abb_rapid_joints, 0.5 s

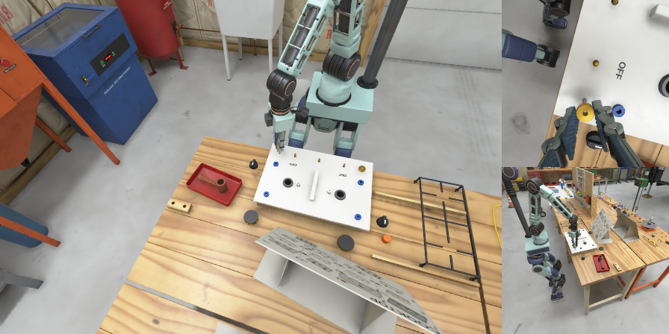R joints 28 10 0 128 0 42 -149, 341 -167 977, -1 0 -100, 86 52 0, 24. Torso joints 371. Base. Camera 940 -48 1717, -52 -22 -82, -29 95 -6
MoveAbsJ [28.4,9.9,0.3,128.1,-0.1,42.4,-149.2], vmax, fine, tool0;
g_MoveTo 23.6;
Set_torso [370.6];
Set_base [0.0,0.0,0.0];

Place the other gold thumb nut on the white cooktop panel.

MoveAbsJ [29.1,10.7,1.4,129.4,-0.7,40.4,-156.6], vmax, fine, tool0;
g_MoveTo 20.3;
Set_base [0.0,-0.1,0.0];
